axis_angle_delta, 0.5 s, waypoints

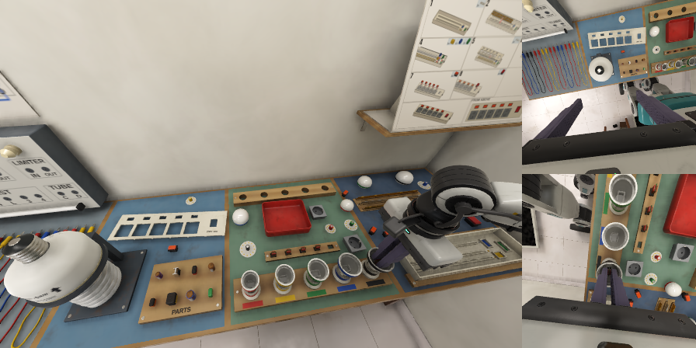R 302 -326 87, 0 0 -100, 100 5 0, 9. L 268 350 450, 0 0 -100, 0 -100 0, 128. Base. Head -6 43. Camera 152 -8 548, 73 -7 -68, -10 -99 0

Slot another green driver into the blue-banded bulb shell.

right position: 0.0 0.0 0.5; rotation: -0.67 0.11 0.74 0.3; gripper: 2.4
left position: 0.0 0.0 0.0
base: 0.0 0.0 0.0
